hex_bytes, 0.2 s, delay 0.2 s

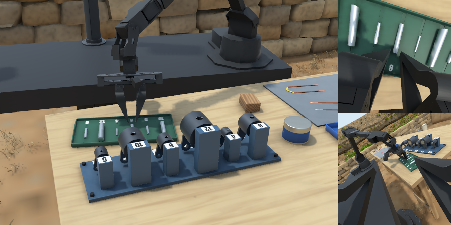R -437 283 878, 99 8 -14, -15 20 -97, 66. L -85 452 806, 4 95 -31, -99 1 -11, 17. Camera 480, 0 48 88, 100 -1 0

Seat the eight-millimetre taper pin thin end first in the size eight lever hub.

8008008008008008000007F580281C800800800BEC
